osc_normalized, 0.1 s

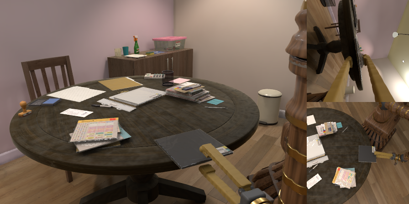R 504 237 711, 50 -87 0, 0 0 100, 50. Camera 527 894 1131, 20 -92 -33, -98 -20 -3

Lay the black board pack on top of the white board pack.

[0.003, -0.001, -0.001, 0.000, 0.000, 0.000, 0.29]
